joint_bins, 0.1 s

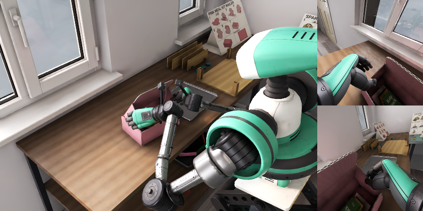R joints 34 16 -48 114 -34 -106 127, 540 -112 143, 75 8 -65, 17 -98 8, 2, tips 18 40 125, 23 54 126, 5 59 124, -13 57 120, -28 55 109. L joints 42 34 -48 122 -4 -91 125, 560 111 165, 63 -39 -67, -52 -85 0, 37, tips 15 -21 124, 21 -73 126, 4 -73 125, -12 -73 122, -28 -76 109. Torso joints 222. Base. Camera -191 828 998, 53 -60 -60, -75 -66 -1

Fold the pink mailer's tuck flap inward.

128 128 128 128 128 128 128 0 128 128 128 128 128 128 128 128 128 128 128 128 128 128 128 120 143 139 132 137 145 126 180 128 133 128 128 124 128 128 124 128 128 123 128 128 125 128 128 128 128 128
